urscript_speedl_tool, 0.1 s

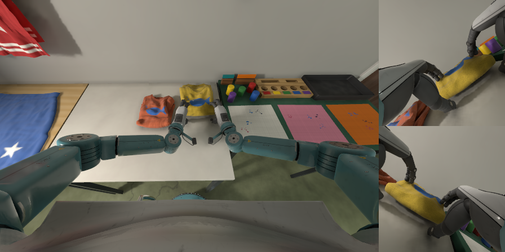R 120 521 422, -23 70 68, -3 -70 71, 70, tips 15 5 125, 21 89 126, 4 89 125. L -13 523 420, 21 70 68, -2 70 -71, 69, tips 15 -5 124, 21 -89 125, 4 -89 125. Base. Head 0 57. Camera 1346, 0 84 54, 100 0 0

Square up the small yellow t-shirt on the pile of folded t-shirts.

speedl(in_tool([-0.007, 0.024, 0.030, 0.00, 0.00, 0.00]), a=5) # right
rq_move(68) # right
set_thumb([0.000, 0.000, 0.000]) # right
set_index([0.000, 0.000, 0.000]) # right
set_middle([0.000, 0.000, 0.000]) # right
speedl(in_tool([-0.007, -0.026, 0.027, 0.00, 0.00, 0.00]), a=5) # left
rq_move(70) # left
set_thumb([0.000, 0.000, 0.000]) # left
set_index([0.000, 0.000, 0.000]) # left
set_middle([0.000, 0.000, 0.000]) # left
set_base([0.000, 0.000, 0.00])
set_head([0.00, 0.00])
